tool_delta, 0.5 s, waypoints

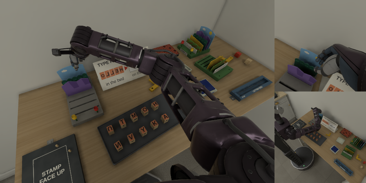R -262 381 428, -29 95 -9, -44 -5 90, 12, tips 12 27 105, 20 52 106, 6 52 105, -8 34 55, -18 32 50. Base. Camera 552, 0 79 61, 100 0 0

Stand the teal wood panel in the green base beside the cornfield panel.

R482526558499500501500t500500500i500500500m500499500r500500500l500500500 B500500500
